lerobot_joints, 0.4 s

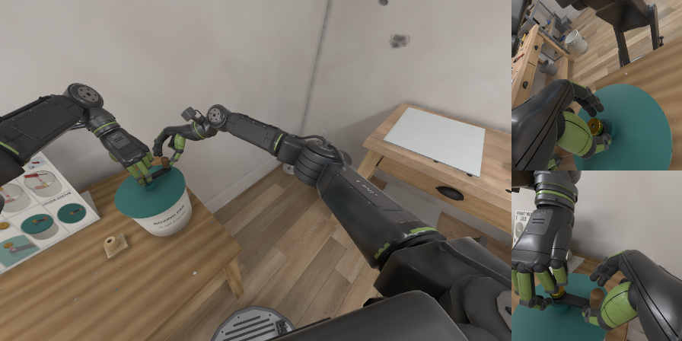R joints 77 6 -72 52 113 -45 -1, 587 151 245, -33 61 -72, 76 62 19, 40, tips 15 19 124, 24 74 126, 7 74 125, -10 40 66, -22 40 60. L joints 94 28 -95 46 128 -107 -115, 531 221 231, 0 -1 -100, 75 67 0, 35, tips 15 -22 124, 24 -72 126, 7 -72 126, -10 -40 66, -22 -39 59. Torso joints 470. Base. Camera 104 -19 621, 68 -18 -72, -25 -97 0
{"right_j1.pos": 76.8, "right_j2.pos": 5.5, "right_j3.pos": -72.1, "right_j4.pos": 52.2, "right_j5.pos": 112.6, "right_j6.pos": -45.4, "right_j7.pos": -1.5, "right_grip.pos": 42, "right_thumb_x.pos": 14.6, "right_thumb_y.pos": 19.2, "right_thumb_z.pos": 124.5, "right_index_x.pos": 23.7, "right_index_y.pos": 74.1, "right_index_z.pos": 125.5, "right_middle_x.pos": 6.7, "right_middle_y.pos": 74.1, "right_middle_z.pos": 125.3, "right_ring_x.pos": -9.9, "right_ring_y.pos": 40.1, "right_ring_z.pos": 65.8, "right_little_x.pos": -21.7, "right_little_y.pos": 39.6, "right_little_z.pos": 59.7, "left_j1.pos": 94.1, "left_j2.pos": 28.2, "left_j3.pos": -95.3, "left_j4.pos": 46.4, "left_j5.pos": 128.1, "left_j6.pos": -107.2, "left_j7.pos": -115.1, "left_grip.pos": 36, "left_thumb_x.pos": 15.2, "left_thumb_y.pos": -21.8, "left_thumb_z.pos": 124.5, "left_index_x.pos": 23.8, "left_index_y.pos": -71.8, "left_index_z.pos": 125.5, "left_middle_x.pos": 6.8, "left_middle_y.pos": -71.8, "left_middle_z.pos": 125.7, "left_ring_x.pos": -10.3, "left_ring_y.pos": -40.1, "left_ring_z.pos": 65.7, "left_little_x.pos": -21.6, "left_little_y.pos": -38.8, "left_little_z.pos": 59.1, "t1.pos": 470.4, "forward.pos": 0.0, "left.pos": 0.0, "turn_left.pos": 0.0}

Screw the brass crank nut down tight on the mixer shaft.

{"right_j1.pos": 75.6, "right_j2.pos": 0.1, "right_j3.pos": -68.4, "right_j4.pos": 40.4, "right_j5.pos": 115.8, "right_j6.pos": -51.8, "right_j7.pos": -13.6, "right_grip.pos": 29, "right_thumb_x.pos": 15.2, "right_thumb_y.pos": 29.4, "right_thumb_z.pos": 122.3, "right_index_x.pos": 23.7, "right_index_y.pos": 68.3, "right_index_z.pos": 124.3, "right_middle_x.pos": 6.6, "right_middle_y.pos": 68.4, "right_middle_z.pos": 124.1, "right_ring_x.pos": -9.9, "right_ring_y.pos": 40.1, "right_ring_z.pos": 64.5, "right_little_x.pos": -21.5, "right_little_y.pos": 39.5, "right_little_z.pos": 58.3, "left_j1.pos": 94.1, "left_j2.pos": 28.2, "left_j3.pos": -95.3, "left_j4.pos": 46.4, "left_j5.pos": 128.0, "left_j6.pos": -107.2, "left_j7.pos": -115.2, "left_grip.pos": 37, "left_thumb_x.pos": 15.4, "left_thumb_y.pos": -21.6, "left_thumb_z.pos": 124.5, "left_index_x.pos": 23.7, "left_index_y.pos": -71.9, "left_index_z.pos": 125.5, "left_middle_x.pos": 6.8, "left_middle_y.pos": -71.8, "left_middle_z.pos": 125.8, "left_ring_x.pos": -10.4, "left_ring_y.pos": -40.3, "left_ring_z.pos": 65.7, "left_little_x.pos": -21.2, "left_little_y.pos": -38.8, "left_little_z.pos": 58.7, "t1.pos": 470.4, "forward.pos": 0.0, "left.pos": 0.0, "turn_left.pos": 0.0}
